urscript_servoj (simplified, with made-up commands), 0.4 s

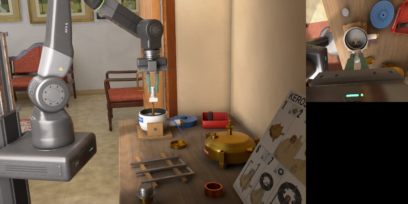R joints -43 20 102 0 58 -61, 378 211 1034, 0 -1 -100, 97 25 0, 17. Torso joints 489. Base. Camera 666 -1116 1325, -21 95 -24, 98 20 -4
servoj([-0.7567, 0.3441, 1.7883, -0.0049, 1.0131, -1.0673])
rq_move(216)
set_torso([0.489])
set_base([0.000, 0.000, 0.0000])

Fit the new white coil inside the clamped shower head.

servoj([-0.7739, 0.4586, 1.8568, -0.0012, 0.8274, -1.0525])
rq_move(255)
